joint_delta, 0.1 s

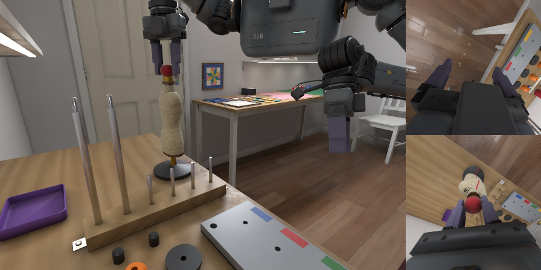R joints 126 35 -120 115 -71 23 148, 442 -178 293, 0 0 -100, -31 95 0, 37. L joints 0 43 -43 142 30 -108 111, 329 224 123, 31 18 -93, 95 -10 30, 94. Torso joints 424. Base. Camera 860 217 297, -78 -54 -31, -56 83 -2

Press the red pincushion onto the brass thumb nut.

R500500500499500500499533 L500500500499500500499500 B500500500
